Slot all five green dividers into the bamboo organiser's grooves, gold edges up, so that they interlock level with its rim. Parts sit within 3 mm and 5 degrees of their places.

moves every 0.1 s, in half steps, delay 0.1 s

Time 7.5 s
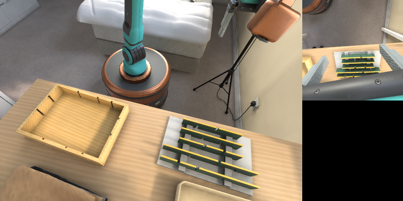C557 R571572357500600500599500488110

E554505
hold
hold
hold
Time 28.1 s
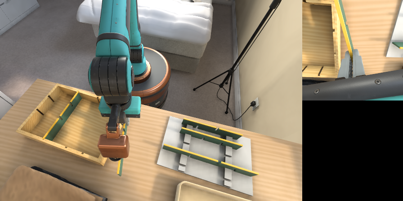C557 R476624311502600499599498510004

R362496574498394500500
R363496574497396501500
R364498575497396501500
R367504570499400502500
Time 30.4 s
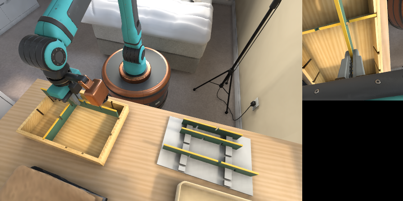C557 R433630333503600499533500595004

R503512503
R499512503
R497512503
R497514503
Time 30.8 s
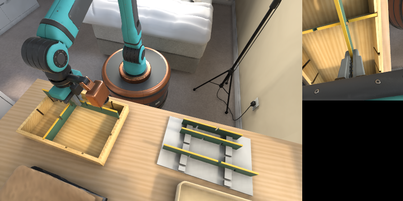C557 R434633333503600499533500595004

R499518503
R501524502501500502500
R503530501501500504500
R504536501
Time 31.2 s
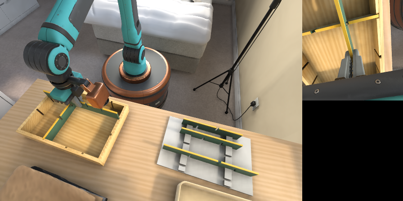C557 R433636333503600499533500595004

R504540501501500504500
R503540501501500504500
R503536501
R503528501
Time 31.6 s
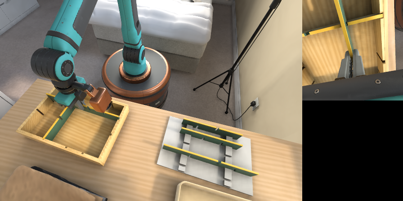C557 R434642333501600500533500595004

R501520502
hold
hold
hold
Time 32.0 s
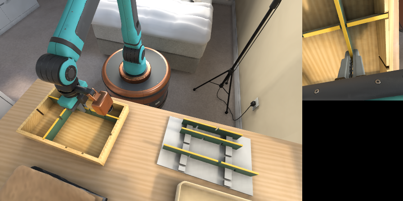C557 R434645333500600500533500595004

R501500502500500500525
hold
hold
hold
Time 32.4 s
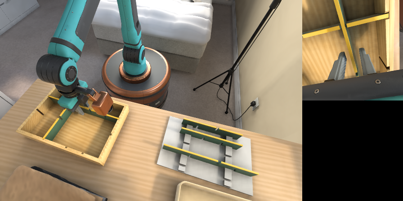C557 R434646333500600500533500595029

R503492501
R504462501
R515430499
R555414494
R603420486
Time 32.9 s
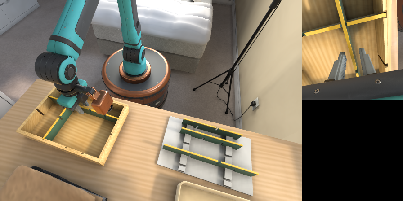C557 R434640333500600500533500595029

R646446477
R670468473
R683486473500498500500
R686494474
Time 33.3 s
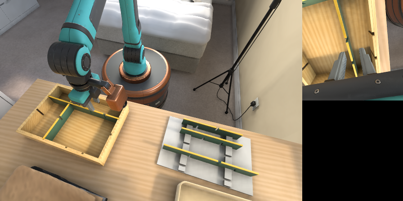C557 R455632329500600500533500595029

R688498473
R687498472
R689498472
R689498472
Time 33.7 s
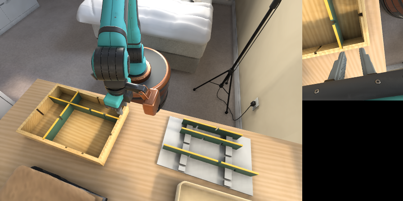C557 R483632325499600500532500595029

R689500472
R689500472
R689498472499498498500
R689500472
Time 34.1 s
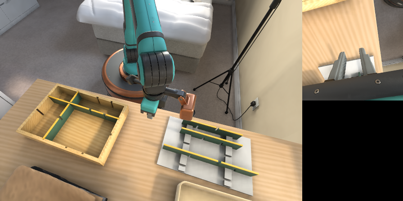C557 R511632320499600500532500595029

R687498473
R687500472
R682504472
R675508474
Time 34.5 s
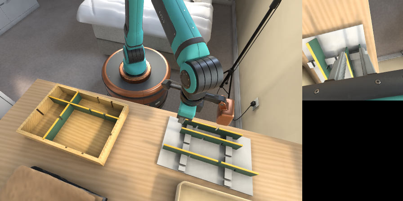C557 R539632316499600500531500595029

R646518477
R615526484
R570524490
hold
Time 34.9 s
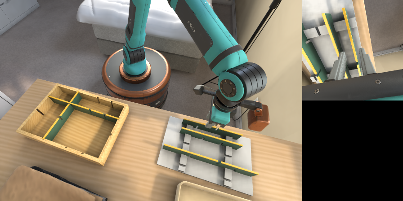C557 R561634312499600500531500595029

hold
hold
R501498502
hold
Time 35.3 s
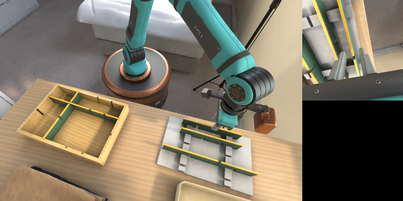C557 R564636312500600500531500595029

hold
hold
R497496503
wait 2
R496512501
R496528499
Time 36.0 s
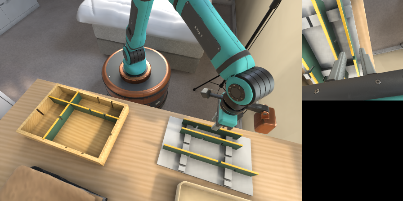C557 R564636312500600500531500595029

R496542499
R496546501
R498538501
R499528503
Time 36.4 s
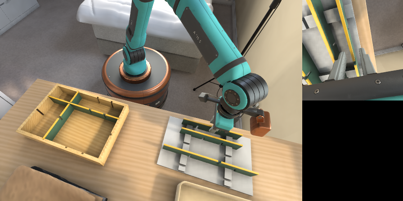C557 R564643312500600500531500595029

R499518503
hold
hold
R498498501500500500471
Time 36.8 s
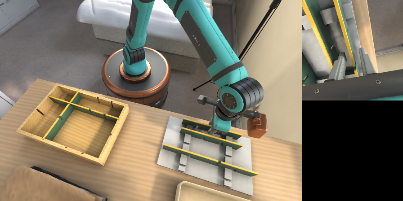C557 R564646312500600500531500595029

hold
hold
hold
hold
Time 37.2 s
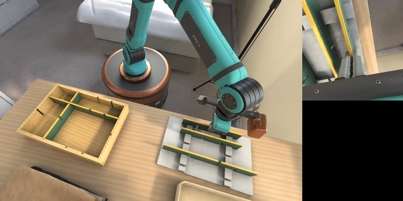C557 R564646312500600500531500595003

hold
R499470503
R497440503
R488398502498504501500
R472376503498510501500
R431386502497528499500
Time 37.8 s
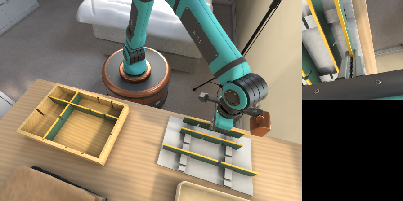C557 R563637312500600500532500595003

R387416503500546500500
R352452505500560500500
R333476505498568501500
R327488505498570501500
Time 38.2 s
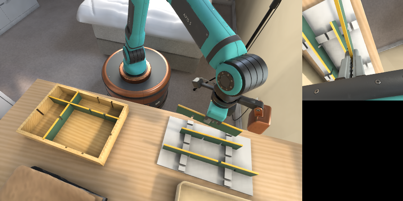C557 R547625312500600500552500585003

R322494505497572502500
R322496504496572501500
R320498504496572501500
R322498505497572500500
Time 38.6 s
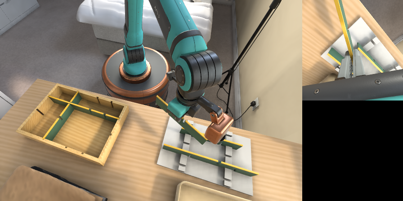C557 R521624312500600499580501560003

R320498505497572501500
R321500506497574501500
R321498505497574501500
R320498505497574501500
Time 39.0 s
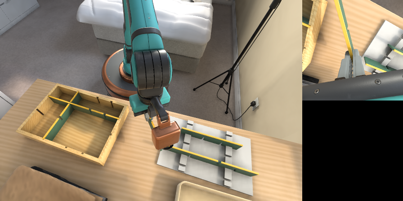C557 R494624312500600497597501526003

R321500504498572500500
R326506504498570500500
R338514503498566500500
R368528503498552500500
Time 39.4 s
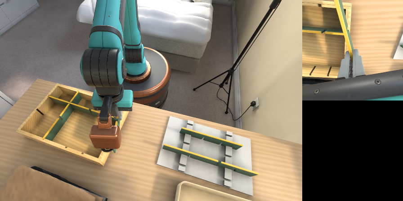C557 R468624313500600497599500489003

R405538503498538500500
R445532503499522502500
R473520501
R490508501
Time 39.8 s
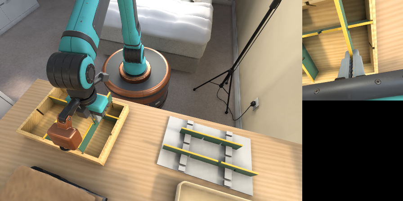C557 R453629313499600496595500469003

hold
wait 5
R503498501
hold
hold
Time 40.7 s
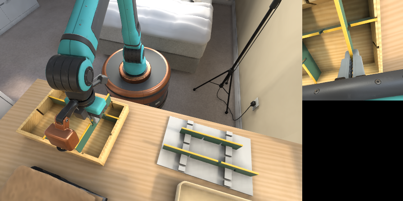C557 R453630313498600496595500468003

R503504501
R503508501
R503512501
R501514502
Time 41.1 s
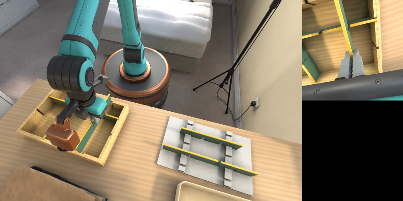C557 R453631313498600496595500468003

R501512504
R503512508
R503514508
R502518506
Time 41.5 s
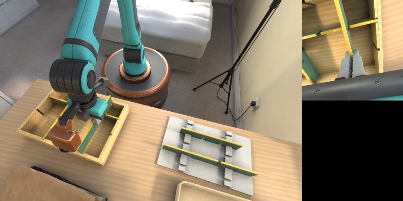C557 R453633313498600496595500468003

R501524502502500499500
R500530500
R500538500506500498500
R500542500505500496500
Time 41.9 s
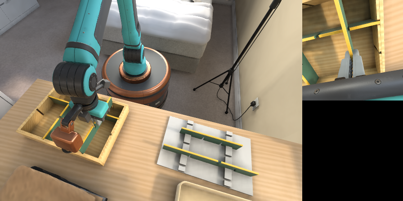C557 R453637313498600497595500468003

R500540500505500496500
R500536500
R500528500
R501520502502500499500
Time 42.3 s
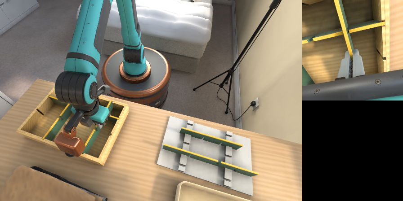C557 R453644313500600499595500468003

hold
hold
hold
R500502500500500500525
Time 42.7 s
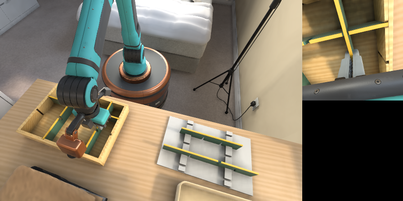C557 R453645313500600500595500468003

hold
hold
hold
R503476501
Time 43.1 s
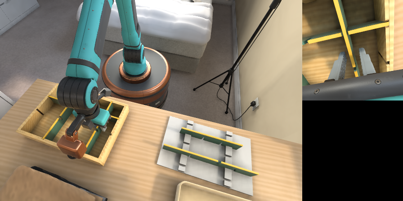C557 R453646313500600500595500468028

R504442501498502501500
R533418493498514501500
R578412480500534500500
R625432464500556500500
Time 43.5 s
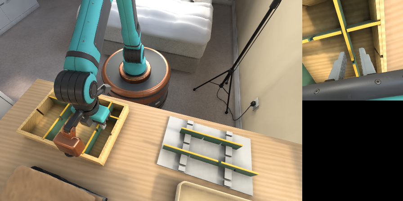C557 R459635311500600500591500459028

R660458452500570500500
R675480447500576500500
R683490445500580500500
R684496446500580500500
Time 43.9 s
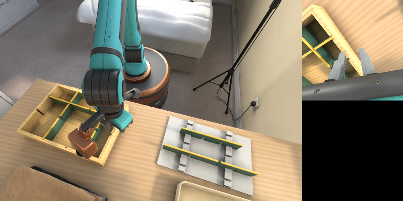C557 R481632304499600500572500431028

R685498445499582499500
R684498446498580499500
R684498446499582497500
R683498445499582497500
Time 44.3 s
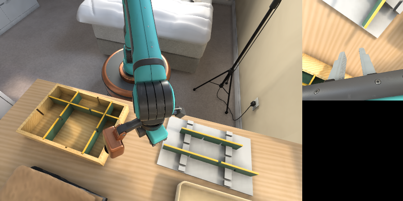C557 R509632296499600500537500407028

R684498445501582498500
R682500445501580498500
R679504447500578498500
R659512454500570498500
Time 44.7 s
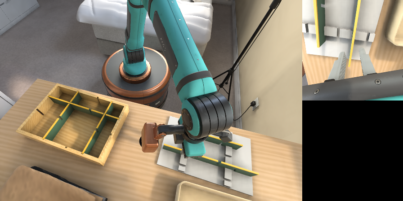C557 R540632286499600500491500400028

R629522463498558498500
R587524474500540498500
R548518487
R522508496499510498500
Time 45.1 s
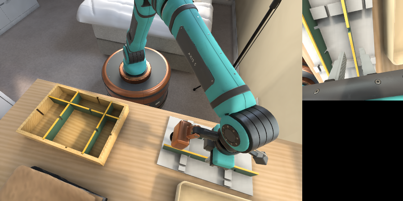C557 R553636282499600500470500404028

hold
hold
hold
hold
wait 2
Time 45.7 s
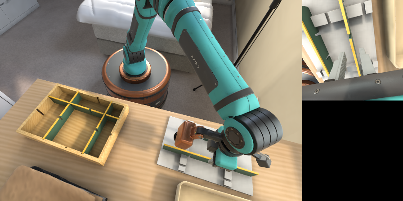C557 R554636282500600500469500405028

R496496501
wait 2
R496512501
R496526501
R496542501
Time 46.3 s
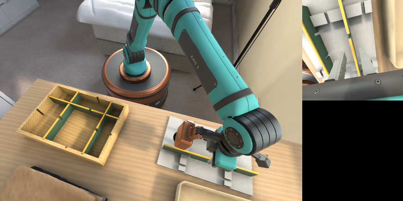C557 R554637282500600500469500405028

R498546501
R499540503
R498528501
R499516503
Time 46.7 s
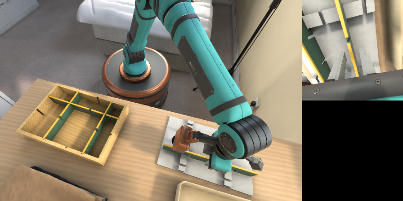C557 R554644282500600500469500405028

hold
hold
R499498503500500500471
hold
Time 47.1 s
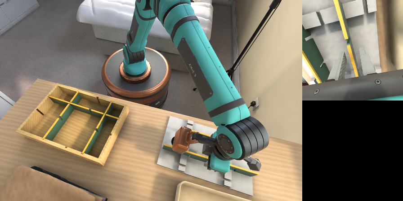C557 R554645282500600500469500405025

hold
hold
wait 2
R498468501
R496436501
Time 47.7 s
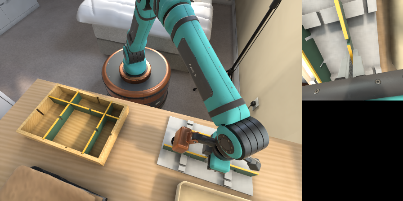C557 R554645282500600500469500405004

R485394505
R466372511
R423386523
R381418535
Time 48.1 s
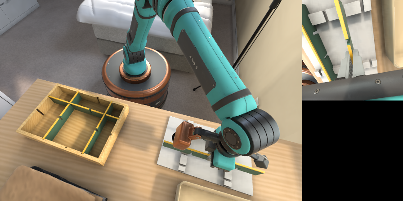C557 R551631282500600500469500405004

R346456544
R329478550501500502500
R323490551
R321494552501502504500
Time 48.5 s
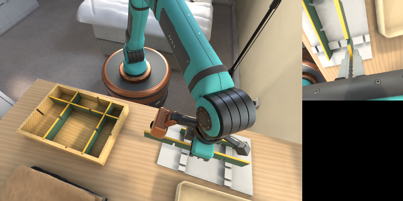C557 R530624288500600500469500405004

R321496552
R319498553
R319498551
R319498552
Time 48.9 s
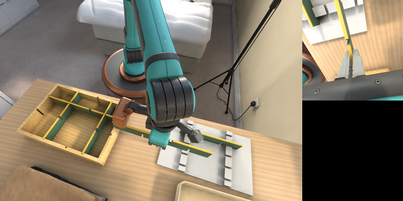C557 R503624295500600500468500405004

R319498550
R320496549499502504500
R321498551
R321496552
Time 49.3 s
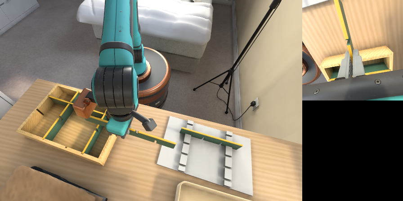C557 R476624303499600500468500405004

R319498551
R319500551
R323504550501500504500
R334512546
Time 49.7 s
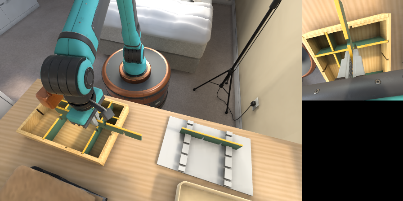C557 R449624310499600500468500405004

R365526538
R402538527
R443532517
R472520510
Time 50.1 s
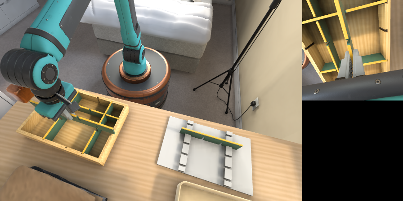C557 R429628316498600501468500405004

hold
hold
hold
hold
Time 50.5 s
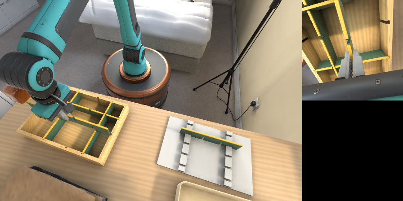C557 R427630316497600501468500405004

hold
R503498501
R504498501
hold
R504498501
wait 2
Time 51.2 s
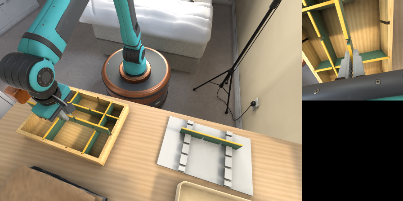C557 R427630316497600501468500405004

hold
R501502502
R501508504
R501512504
R503512503
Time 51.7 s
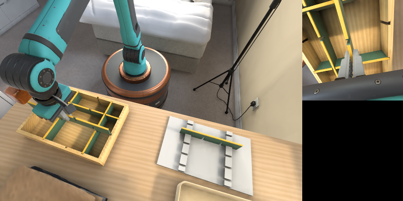C557 R427631316497600501468500405004

R504512501
R506512500
R504514501
R503516501
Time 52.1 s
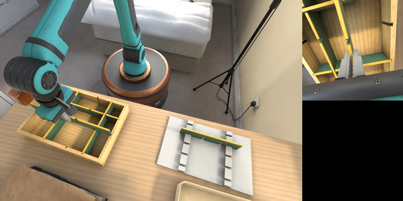C557 R428633316497600501468500405004

R501522502
R499530503499500498500
R499538503499500496500
R499542503
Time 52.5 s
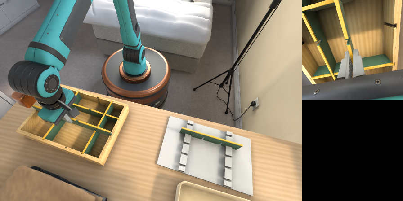C557 R428638316498600501468500405004

R501540502499500496500
R501534502
R501526502
R501518502
